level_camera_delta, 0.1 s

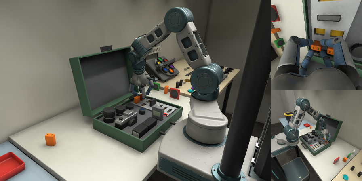R 57 473 1106, 16 94 31, -96 21 -16, 38, tips 0 -29 156, 28 0 157, 0 28 156, -27 0 157. Base. Camera 563, 1 38 93, 100 -4 0

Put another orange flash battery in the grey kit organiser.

R488479484500502501502t500500500i502500500m500502500r498500501 B500500500
